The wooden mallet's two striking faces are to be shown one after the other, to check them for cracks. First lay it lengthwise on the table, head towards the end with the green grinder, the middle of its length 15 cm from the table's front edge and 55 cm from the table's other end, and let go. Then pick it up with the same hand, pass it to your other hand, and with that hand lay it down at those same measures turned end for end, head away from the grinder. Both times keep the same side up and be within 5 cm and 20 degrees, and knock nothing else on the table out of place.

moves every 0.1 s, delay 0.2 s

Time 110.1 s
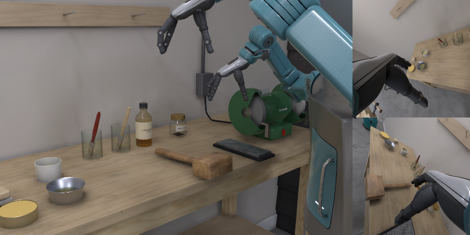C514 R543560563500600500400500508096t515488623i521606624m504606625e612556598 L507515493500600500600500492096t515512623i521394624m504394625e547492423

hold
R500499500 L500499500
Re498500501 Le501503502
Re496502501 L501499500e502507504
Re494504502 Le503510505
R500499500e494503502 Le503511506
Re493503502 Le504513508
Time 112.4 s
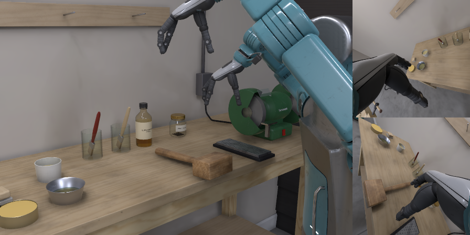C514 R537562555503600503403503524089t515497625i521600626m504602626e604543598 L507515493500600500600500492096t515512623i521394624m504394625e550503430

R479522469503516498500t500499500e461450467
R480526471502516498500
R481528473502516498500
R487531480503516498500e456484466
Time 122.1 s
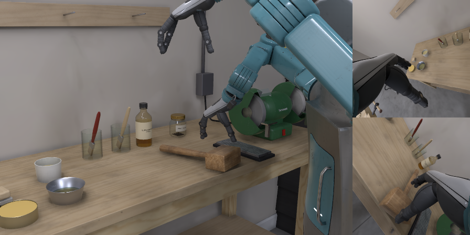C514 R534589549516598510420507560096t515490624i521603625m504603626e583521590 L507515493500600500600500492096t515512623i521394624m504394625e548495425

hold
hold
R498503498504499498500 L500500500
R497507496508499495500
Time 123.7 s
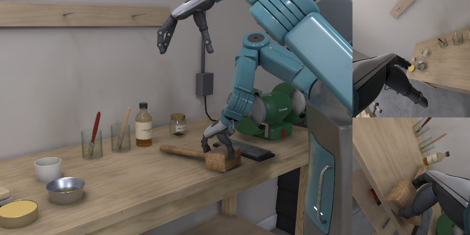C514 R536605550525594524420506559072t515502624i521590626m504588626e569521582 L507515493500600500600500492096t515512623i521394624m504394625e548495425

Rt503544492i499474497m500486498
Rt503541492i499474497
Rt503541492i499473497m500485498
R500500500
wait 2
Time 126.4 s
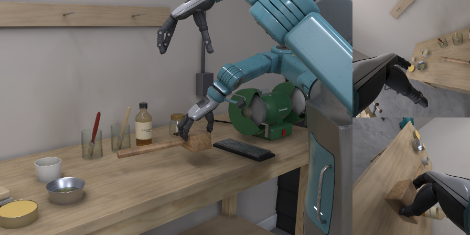C514 R517590556493594534408507461068t514506624i521589626m504590626e596532596 L507515493500600500600500492096t515512623i521394624m504394625e548495425

R491519504500486501500e500509502
R495520503500490501500
R497518502500494501500
R499514501
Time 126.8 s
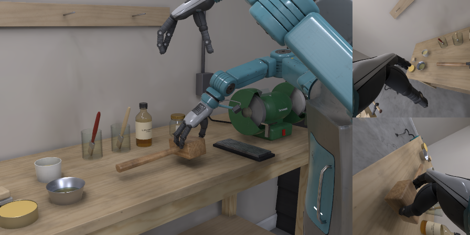C514 R512597558484594531420506440068t514506624i521589626m504590626e597535597 L507515493500600500600500492096t515512623i521394624m504394625e548495425

R500510500500499500500
R500505499
hold
hold
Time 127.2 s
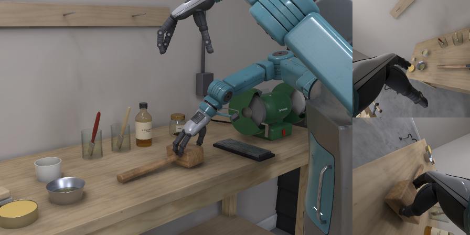C514 R511604558483594530424506435068t514506624i521589626m504590625e595536597 L507515493500600500600500492096t515512623i521394624m504394625e548495425

hold
R500501500t501521498i500486500m501492499
Rt501500500i500499500m500499500
Rt500499500i500501500m500501500
Rt500499500i500502500m500502500
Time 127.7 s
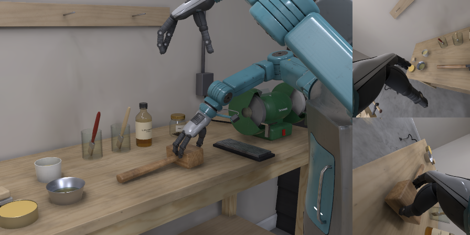C514 R511605558482594530424506435068t514506624i521589626m504589625e595536597 L507515493500600500600500492096t515512623i521394624m504394625e548495425

Rt500499500i500502500m500502500
Rt500499500i500503500m500503500
Rt500491499i500509500m500508500
Rt500492500m500508500
Rt500494500i500505500m500505500
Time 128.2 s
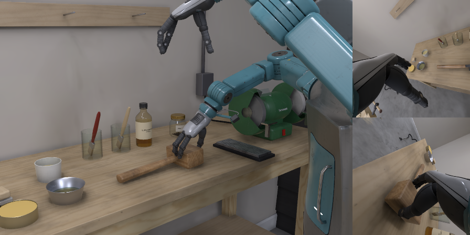C514 R511605558482594530424506435074t515503624i521592626m504592625e595536597 L507515493500600500600500492096t515512623i521394624m504394625e548495425

Rt501499501i500499500m501500500
R501495499t501496500i500503499m501504500
R502488497t500495500
R504480494m500504500
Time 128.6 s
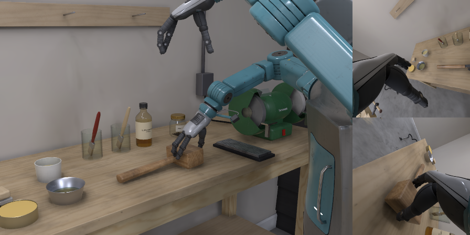C514 R511605558482594530424506435090t515495624i521600626m504599625e595536597 L507515493500600500600500492096t515512623i521394624m504394625e548495425

R505476492t500499500i500501500
R505475492
R504477493
R503483494
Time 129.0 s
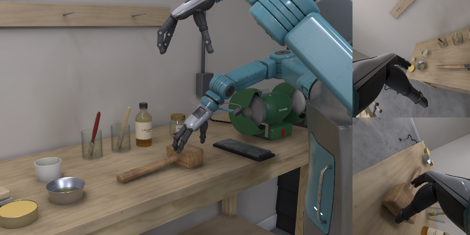C514 R512597556482594530424506435096t515490624i521603625m504603625e597535597 L507515493500600500600500492096t515512623i521394624m504394625e548495425

R502491497
hold
hold
hold
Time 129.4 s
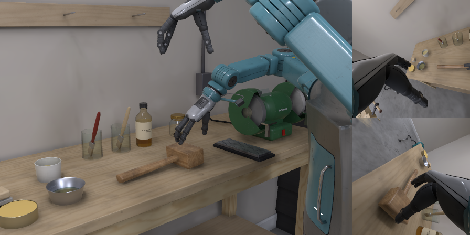C514 R514590554482594530424506435096t515491624i521603625m504603625e598534597 L507515493500600500600500492096t515512623i521394624m504394625e548495425

R497511503
R495522506
R494527508
R495525508t500503501i500495501m500498500
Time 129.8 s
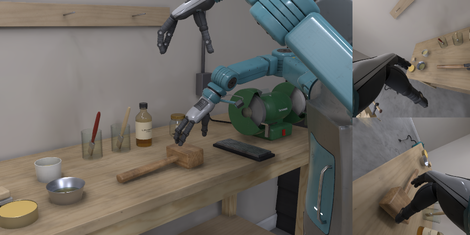C514 R513593554483594530424506435096t515491624i521603625m504603625e598534597 L507515493500600500600500492096t515512623i521394624m504394625e548495425

R496522507t500509501i500490501m500492500
R497517505t500512500i500487500m500488500
R498510503t500510500i500489500m500488500
Rt500508499i500490500m500488500
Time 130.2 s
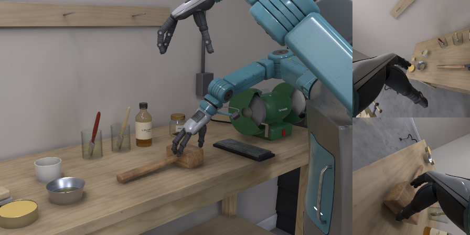C514 R511602557483594530424506435090t515494625i521598626m504601625e595535597 L507515493500600500600500492096t515512623i521394624m504394625e548495425

Rt500506500i500501500m500488500
Rt500501500i500500499m500501500
Rt500516500i500491500m500497499
Rt501532497i500480499m500492498
Rt502542493i499474498m500486498
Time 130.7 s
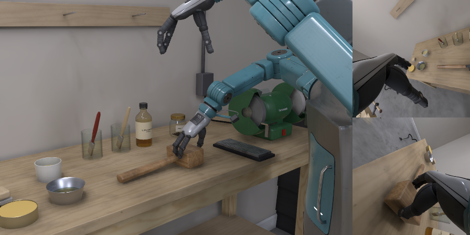C514 R511605558482594530424506435072t515502624i521589625m504589626e594535597 L507515493500600500600500492096t515512623i521394624m504394625e548495425

hold
R500500500500499500500t503542492i499472497m500484498
hold
Rt503541492
hold
R500498500 Lt500498501i500502501m500503500
